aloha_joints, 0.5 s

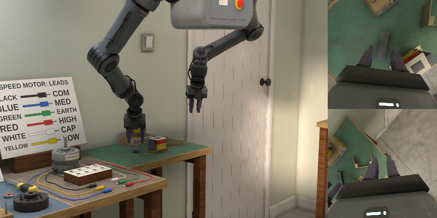R joints 40 61 -85 115 -54 -56 -17, 339 -314 168, 28 -19 -94, -57 -82 0, 26. L joints 37 18 -84 73 -32 -37 -114, 422 -1 58, 24 -26 -94, -73 -68 0, 50. Torso joints 659. Base. Camera -1145 1439 507, 69 -71 -14, -72 -69 0
[0.642, 0.317, -1.458, 1.276, -0.563, -0.638, -1.992, 0.53, 0.706, 1.061, -1.489, 2.013, -0.935, -0.973, -0.299, 0.28, 0.659, 0.000, 0.000, 0.000]

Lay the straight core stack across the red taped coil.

[0.633, 0.207, -1.498, 1.060, -0.475, -0.555, -2.054, 0.17, 0.706, 1.060, -1.489, 2.013, -0.936, -0.973, -0.298, 0.28, 0.659, 0.000, 0.000, 0.000]
